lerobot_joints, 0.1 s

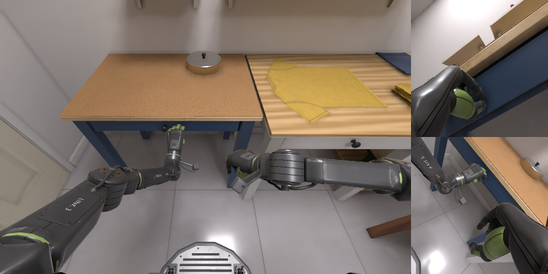R joints 61 52 -85 137 -145 68 -116, 355 -90 803, -4 7 -100, 89 46 0, 18, tips 15 24 124, 15 70 125, 6 43 74, -10 40 66, -22 39 60. L joints 50 10 -112 39 -64 -73 156, 653 108 709, 94 -9 -32, -32 3 -95, 0, tips 13 -38 123, 19 -47 122, 6 -44 69, -10 -41 61, -22 -40 55. Torso joints 344. Base. Head 0 50. Camera 98 0 1309, 64 0 -77, 0 -100 0
{"right_j1.pos": 61.4, "right_j2.pos": 51.6, "right_j3.pos": -85.2, "right_j4.pos": 136.6, "right_j5.pos": -145.1, "right_j6.pos": 67.7, "right_j7.pos": -115.9, "right_grip.pos": 18, "right_thumb_x.pos": 15.4, "right_thumb_y.pos": 23.7, "right_thumb_z.pos": 124.4, "right_index_x.pos": 15.2, "right_index_y.pos": 69.7, "right_index_z.pos": 125.2, "right_middle_x.pos": 6.1, "right_middle_y.pos": 43.3, "right_middle_z.pos": 74.1, "right_ring_x.pos": -10.1, "right_ring_y.pos": 40.3, "right_ring_z.pos": 65.9, "right_little_x.pos": -21.7, "right_little_y.pos": 39.4, "right_little_z.pos": 59.6, "left_j1.pos": 49.6, "left_j2.pos": 9.9, "left_j3.pos": -111.6, "left_j4.pos": 38.7, "left_j5.pos": -63.6, "left_j6.pos": -73.0, "left_j7.pos": 155.9, "left_grip.pos": 0, "left_thumb_x.pos": 12.6, "left_thumb_y.pos": -37.5, "left_thumb_z.pos": 123.1, "left_index_x.pos": 19.3, "left_index_y.pos": -47.5, "left_index_z.pos": 122.5, "left_middle_x.pos": 6.1, "left_middle_y.pos": -43.9, "left_middle_z.pos": 68.6, "left_ring_x.pos": -9.5, "left_ring_y.pos": -41.3, "left_ring_z.pos": 60.8, "left_little_x.pos": -21.7, "left_little_y.pos": -40.4, "left_little_z.pos": 55.4, "t1.pos": 344.4, "forward.pos": 0.0, "left.pos": 0.0, "turn_left.pos": 0.0, "pan.pos": 0.1, "tilt.pos": 50.0}

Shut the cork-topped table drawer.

{"right_j1.pos": 61.4, "right_j2.pos": 51.6, "right_j3.pos": -85.2, "right_j4.pos": 136.5, "right_j5.pos": -145.1, "right_j6.pos": 67.7, "right_j7.pos": -115.9, "right_grip.pos": 18, "right_thumb_x.pos": 15.4, "right_thumb_y.pos": 23.8, "right_thumb_z.pos": 124.4, "right_index_x.pos": 15.3, "right_index_y.pos": 69.8, "right_index_z.pos": 125.1, "right_middle_x.pos": 6.2, "right_middle_y.pos": 43.5, "right_middle_z.pos": 73.6, "right_ring_x.pos": -10.2, "right_ring_y.pos": 41.1, "right_ring_z.pos": 65.3, "right_little_x.pos": -21.2, "right_little_y.pos": 39.7, "right_little_z.pos": 58.9, "left_j1.pos": 49.4, "left_j2.pos": 8.2, "left_j3.pos": -111.6, "left_j4.pos": 34.9, "left_j5.pos": -64.0, "left_j6.pos": -72.0, "left_j7.pos": 157.9, "left_grip.pos": 0, "left_thumb_x.pos": 13.7, "left_thumb_y.pos": -40.2, "left_thumb_z.pos": 122.5, "left_index_x.pos": 19.2, "left_index_y.pos": -53.1, "left_index_z.pos": 125.3, "left_middle_x.pos": 6.0, "left_middle_y.pos": -43.8, "left_middle_z.pos": 69.2, "left_ring_x.pos": -9.6, "left_ring_y.pos": -41.4, "left_ring_z.pos": 60.6, "left_little_x.pos": -21.5, "left_little_y.pos": -40.4, "left_little_z.pos": 55.4, "t1.pos": 344.4, "forward.pos": 0.0, "left.pos": 0.0, "turn_left.pos": 0.0, "pan.pos": 0.1, "tilt.pos": 50.0}
